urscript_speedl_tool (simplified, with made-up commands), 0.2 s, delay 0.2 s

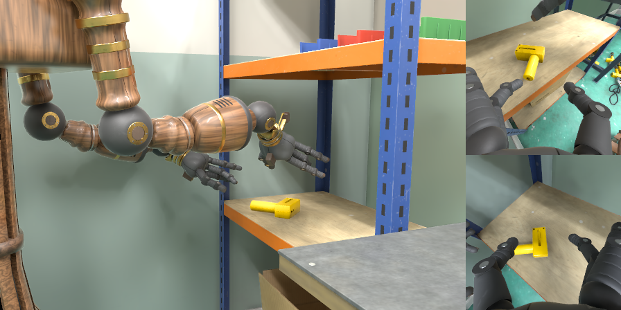R 153 196 1206, 38 61 69, 88 -1 -48, 85, tips 0 -53 145, 23 103 129, 0 51 147, -23 100 131. L -17 257 1263, 84 47 -28, -35 6 -94, 69, tips 0 44 145, 23 -102 129, 0 -42 147, -23 -103 129. Camera 873, 0 14 99, 100 0 0

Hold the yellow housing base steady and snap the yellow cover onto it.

halt
